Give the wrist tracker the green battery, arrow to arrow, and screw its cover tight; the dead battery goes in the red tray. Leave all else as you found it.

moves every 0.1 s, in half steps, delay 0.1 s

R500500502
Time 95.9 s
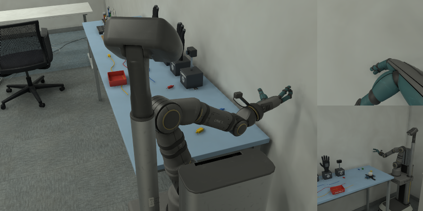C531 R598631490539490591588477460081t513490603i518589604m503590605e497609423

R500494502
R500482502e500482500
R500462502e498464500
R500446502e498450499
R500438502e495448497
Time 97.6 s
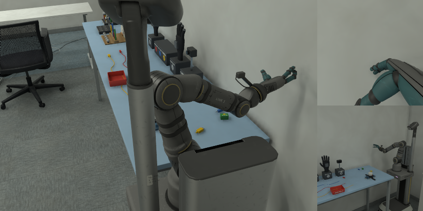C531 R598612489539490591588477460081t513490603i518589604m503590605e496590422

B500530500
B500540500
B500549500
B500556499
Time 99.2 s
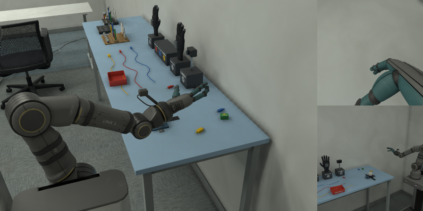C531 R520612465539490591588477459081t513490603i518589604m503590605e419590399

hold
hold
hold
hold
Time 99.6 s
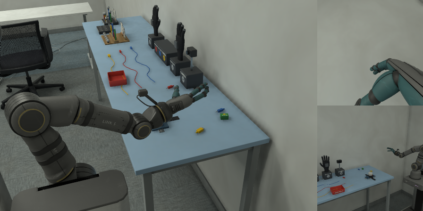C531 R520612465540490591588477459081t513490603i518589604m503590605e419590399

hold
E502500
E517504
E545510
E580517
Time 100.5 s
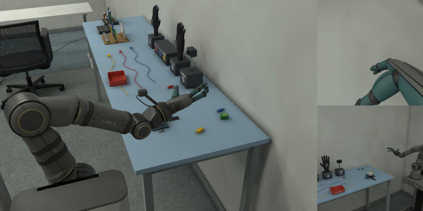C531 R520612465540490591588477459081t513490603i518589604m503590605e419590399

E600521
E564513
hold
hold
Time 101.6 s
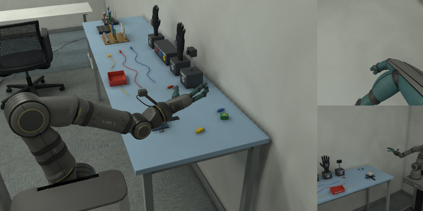C531 R520612465540490591588477459081t513490603i518589604m503590605e419590399

B504506485
B506508478
B509511471
B511513464
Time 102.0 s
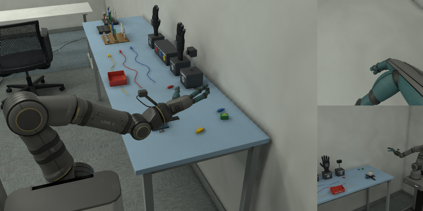C531 R521612462544490589586477455081t513490603i518589604m503590605e416590402

B513515458
B514517452
B516520447
B518522441
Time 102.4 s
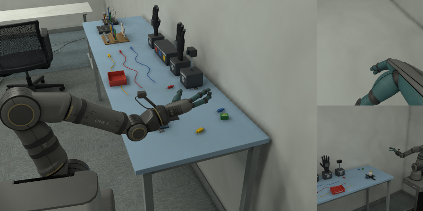C531 R522612455556490583579477444081t513490603i518589604m503590605e409590409

B519523436
B521524432
B522526428
B523527424
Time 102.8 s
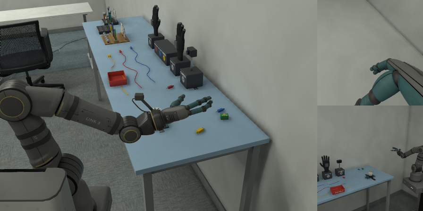C531 R522612443570490570567477429081t513490603i518589604m503590605e402590421

B524528421
B525529419
B526529417
B527530415
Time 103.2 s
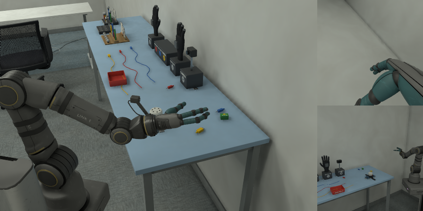C531 R518612430585490551548477416081t513490603i518589604m503590605e397590437

B527530414
B526530415
B526530415
B526530416
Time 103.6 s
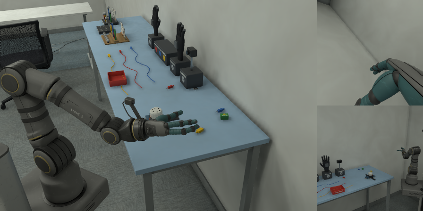C531 R511612417595490528525477406081t513490603i518589604m503590605e396590455

B526529418
B525528420
B524527422
B523527425
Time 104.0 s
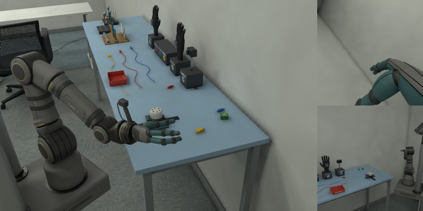C531 R502612407599490504502477403081t513490603i518589604m503590605e399590471

B521526430
B520524434
B519522438
B517520443
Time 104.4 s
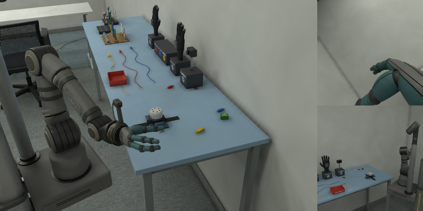C531 R492612401598490483481477405081t513490603i518589604m503590605e404590484

B515518449
B513516455
B512514461
B510512468
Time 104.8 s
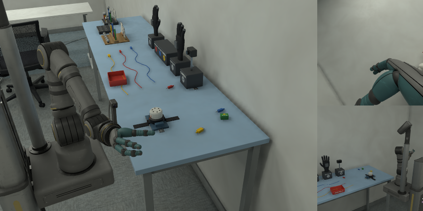C531 R484612397595490469467477408081t513490603i518589604m503590605e409590492

B508510474
B505507481
B503504488
hold
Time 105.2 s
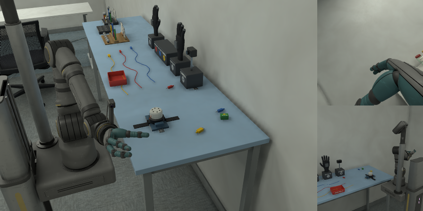C531 R481612396592490462461477411081t513490603i518589604m503590605e412590496

hold
hold
hold
hold
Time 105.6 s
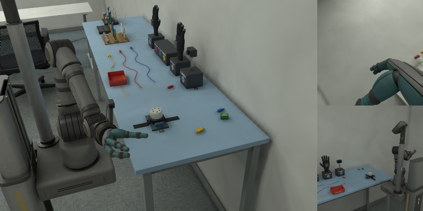C531 R480612396592490462461477411081t513490603i518589604m503590605e412590496

R506500499
R511502499506496499500
R524506499511492499500
R538510501520488501500
R556514502527484502500e489494475
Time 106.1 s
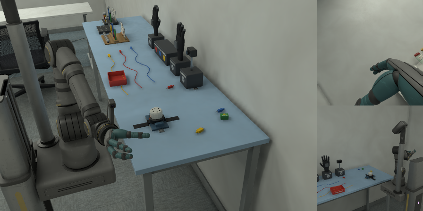C531 R483613396593491465464482409081t513490603i518589604m503590605e412590495

R569520505533478504500e487494469
R582526511540474505500e489492460
R594534518548472508500e495492456
R602540528552472512500e500492453
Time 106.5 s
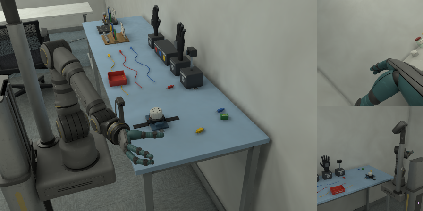C531 R496617397597500477477502403081t513490603i518589604m503590605e410589489

R607548540557470519500e507494451
R609554554559470526500e515494450
R607560568561472533500
R600564583559474541500
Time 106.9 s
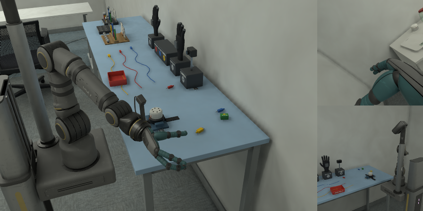C531 R514626406599517497491533406081t513490603i518589604m503590605e412588480

R591566597556478549500
R578566609551482555500
R562560616545486561500
R544554625536492566500
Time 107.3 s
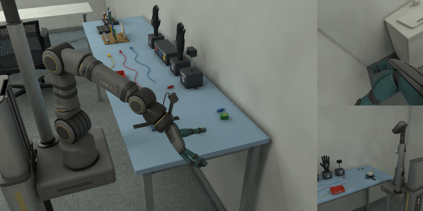C531 R528638424589543517487557419081t513490603i518589604m503590605e421588475

R531548641526494569500e567510504
R523546673518492569500e573514524
R517550720512484570500e578518550
R506554768505478572500e579524571
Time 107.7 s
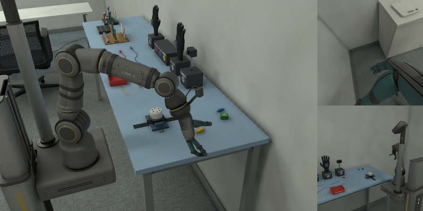C531 R532647449567569528469560426081t513490603i518589604m503590605e432590476

R485552781496476567500e569528583
R456544763489476561500e552530588
R431536742481476554500e535530592
R413530721476478548500e520532592
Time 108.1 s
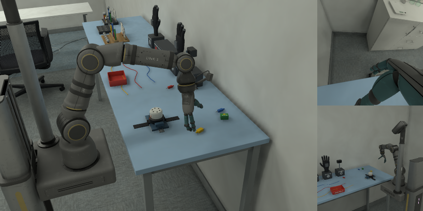C531 R526655494533589530460542419081t513490603i518589604m503590605e441594490

R400522698474480541500e507532589
R395516673472482534500e495532584
R394510646471482528500e487530578
R399506622472484524500e482528568
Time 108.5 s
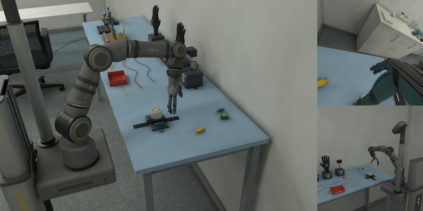C531 R508659524511598517462520410081t513490603i518589604m503590605e441600505

R408502598475486518500e481524557
R422500575479488513500e482522547
R438500555482492509500e483516536
R455500538488494505500e487512525
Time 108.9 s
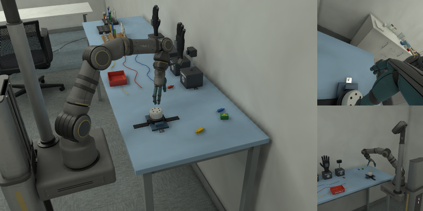C531 R494659538502600503468504405081t513490603i518589604m503590605e438603513

R474500522493496505500
hold
hold
hold
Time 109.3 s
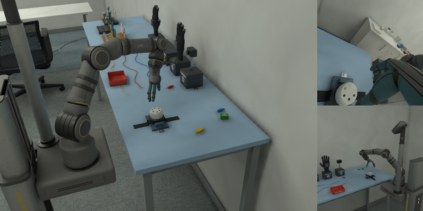C531 R490659541500600500469500405081t513490603i518589604m503590605e437604515

R500500497500500500500
hold
R500506497500502500500t500504501i500496501m500496500
R501520498500506500500t500510501i500490501m500490500
R501544498500510500500t500509502i500495501m500497500
R500570500500516500500t500502500i500499500m500499500
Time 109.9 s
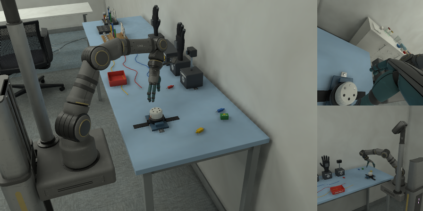C531 R490661541500600500468500405074t513496605i518582606m503584605e438605516

R498586499500518500500t500502500i500498500m500497500
R498586499500514500500t500514501i500490501m500494500
R498578499t500500499i500500499m500499500
R498566499500504500500t500501500i500499500m500496500
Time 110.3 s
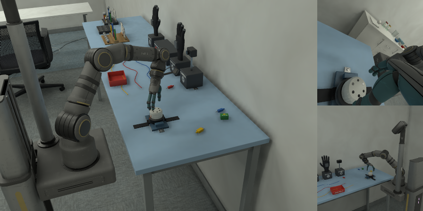C531 R490675541500600499460499409062t513503605i518577606m503580605e440608519

R501552498t500508500i500494500m500495500
R501530498t500499500i500499500m500499500
Rt500504500i500498500m500499500
Rt500494499i500503499
